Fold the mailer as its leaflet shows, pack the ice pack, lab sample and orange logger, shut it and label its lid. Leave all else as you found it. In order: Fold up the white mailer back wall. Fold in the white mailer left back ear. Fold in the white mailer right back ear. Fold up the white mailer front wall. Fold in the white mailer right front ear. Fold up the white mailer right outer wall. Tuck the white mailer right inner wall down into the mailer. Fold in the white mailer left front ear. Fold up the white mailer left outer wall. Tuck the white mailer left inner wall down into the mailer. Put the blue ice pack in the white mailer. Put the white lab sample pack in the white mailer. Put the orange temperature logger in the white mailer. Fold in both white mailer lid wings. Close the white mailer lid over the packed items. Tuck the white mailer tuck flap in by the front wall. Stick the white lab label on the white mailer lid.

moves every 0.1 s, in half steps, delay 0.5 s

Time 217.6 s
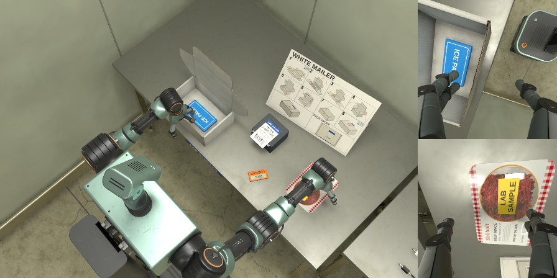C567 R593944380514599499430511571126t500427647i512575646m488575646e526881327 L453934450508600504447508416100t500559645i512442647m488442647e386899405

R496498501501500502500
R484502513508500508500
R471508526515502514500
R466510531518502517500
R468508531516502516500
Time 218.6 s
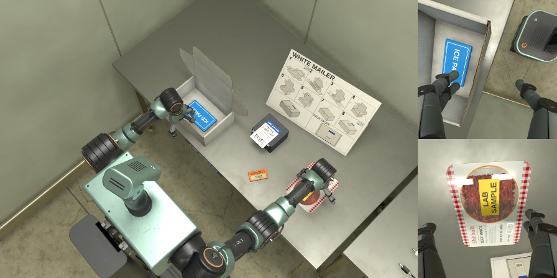C567 R587946387503600509431496572126t500406634i512574646m488574646e526880328 L453934450508600504447508416100t500559645i512442647m488442647e386899405

R496514501
R493530502502500500500
R494534500
R497526497
R499524498
R499520498t500501501
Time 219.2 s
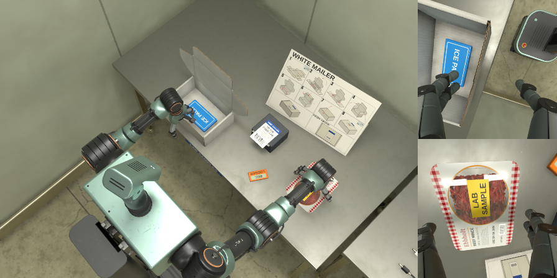C567 R585946389500599513431491572126t500406634i512574646m488574646e526880328 L453934450508600504447508416100t500559645i512442647m488442647e386899405

R499510498t500503503
Rt500505504
R496500499t500507505
hold
Rt500504502
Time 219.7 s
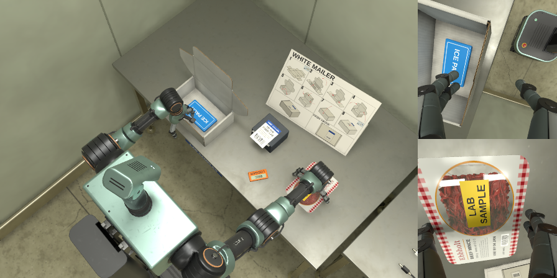C567 R584955389500599513431490571126t500405633i512574646m488574646e527879329 L453934450508600504447508416100t500559645i512442647m488442647e386899405

Rt500505504i500498500m500497500
Rt500509506i500495501m500493501
hold
Rm500494502
Ri500495501
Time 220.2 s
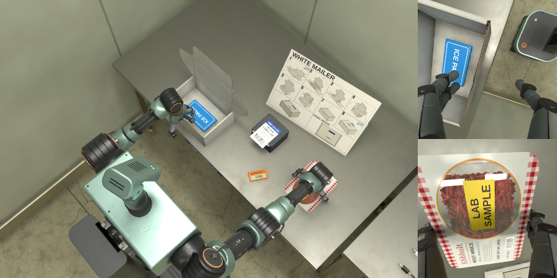C567 R584956389500599513431491572126t500408636i512574646m488574646e527878329 L453934450508600504447508416100t500559645i512442647m488442647e386899405

hold
Rm500494502
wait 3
Rt500513507i500491502m500492502
Rt500510505m500491502
Rt500510505
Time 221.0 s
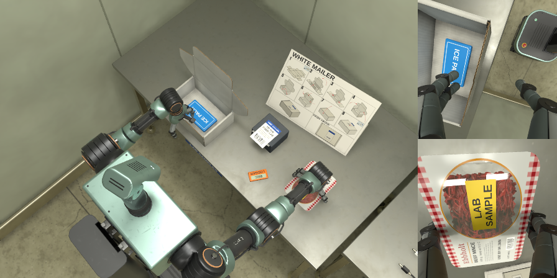C567 R584956389501599513431491572126t500412639i512571646m488571646e527878330 L453934450508600504447508416100t500559645i512442647m488442647e386899405

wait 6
Rt500507504i500490502m500491502
Rt500506503i500489502m500489502
hold
Rt500508504i500492502m500492502
Rt500509505
hold
hold
hold
hold
R499496496
R499492496
R499490498
R499490498
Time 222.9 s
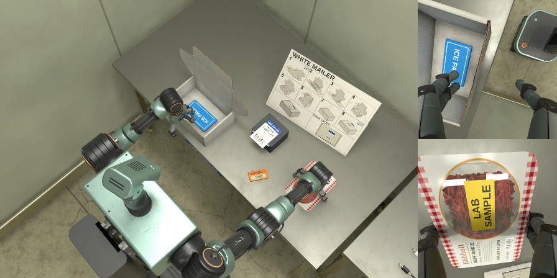C567 R584956390500599513431491572126t500413638i512567646m488567646e527878330 L453934450508600504447508416100t500559645i512442647m488442647e386899405

R500488498
R500484498
R500482498
R499486498
R499488498
Ri500493501m500494501
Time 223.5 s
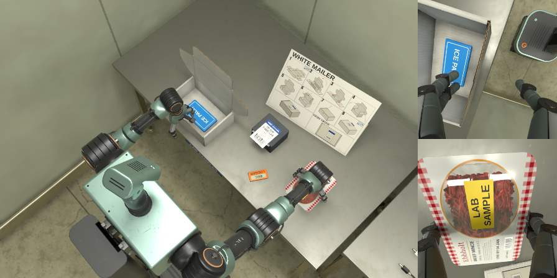C567 R584955389500599513431491572126t500414639i512566646m488567647e527879329 L453934450508600504447508416100t500559645i512442647m488442647e386899405

Ri500492501m500493501
Rm500493501
R499498498m500493501
R497506497500502502500i500494501
R495512495500506502500m500493501
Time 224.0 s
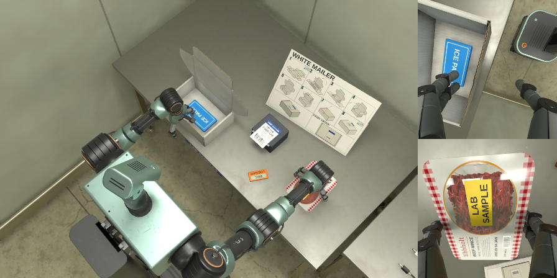C567 R584952389500599513431490572126t500415640i512565647m488565647e526879329 L453934450508600504447508416100t500559645i512442647m488442647e386899405

R490514491502516500500
R484516488502528500500
R477512484501544502500
R471506483501554502500
R467506484501558502500i500493501
R465506483501560502500i500492501
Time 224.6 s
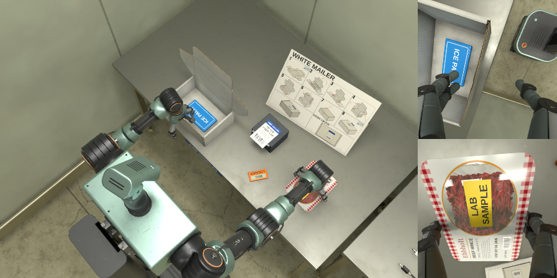C567 R584953390500599513433491574126t500413639i512564647m488564647e527879329 L453934450508600504447508416100t500559645i512442647m488442647e386899405

R467504484503560503500
R467504482503562503500
R467504482501564502500
R466504481502564500500
R467502482502562500500
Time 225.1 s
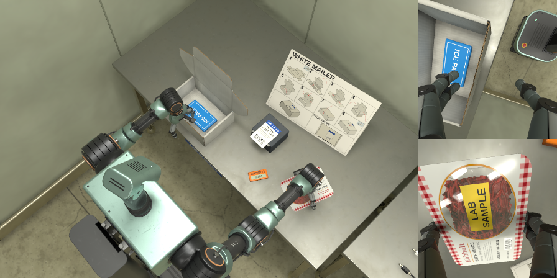C567 R579955387507599511471491595126t500412638i512563647m488565646e519887325 L453934450508600504447508416100t500559645i512442647m488442647e386899405

R466502481502564500500
R467504482504562501500
R469504482502558500500
R477504486502544499500
R484504490502528499500
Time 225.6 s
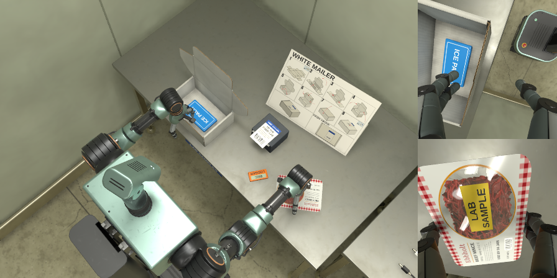C567 R571955382512599506527491596126t500412638i512562647m488564646e509894322 L453934450508600504447507416100t500559645i512442647m488442647e386899405

R489504493502518500500
R491504496502512500500
hold
hold
hold
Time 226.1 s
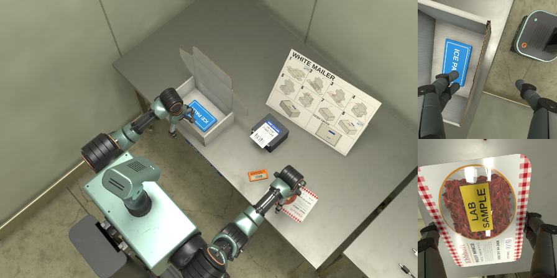C567 R565955378513599501568491573126t500412638i512562646m488564646e501897321 L453934450508600504447508416100t500559645i512442647m488442647e386899405

Rt500488491i500504500m500505500
Rt500483486
Ri500504500
R499500498i500503501m500505500
R499500498500500498500i500504500m500506499
Rt500501500i500505499m500506498
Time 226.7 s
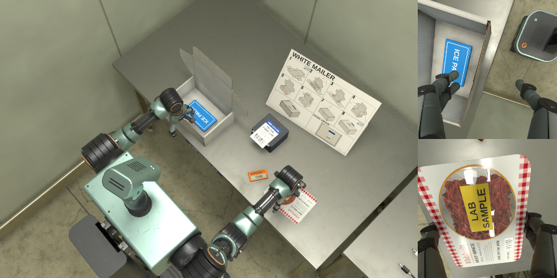C567 R564955378512599500573491568126t500412638i512562646m488565646e501897321 L453934450508600504447508416100t500559645i512442647m488442647e386899405

R500498498t500504504i500507499m500507498
Rt500505505i500506499
Rt500506505i500506498
Rt500506505i500505498
hold
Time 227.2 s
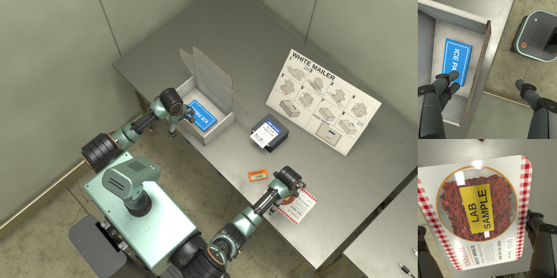C567 R563956378513599500573490568126t500396625i512569647m488574646e500897321 L453934450508600504447508416100t500559645i512442647m488442647e386899405

Rt500503503
R499494498 L502494499500504500500t500504500i500496500m500496500
R499470498 L520480501503522503500t500512500i500488500m500488500
R502446500500498500500 L540466504505544503500t500513501i500488501m500489501
R512432511498482500500 L552468505507560506500i500490500m500491501
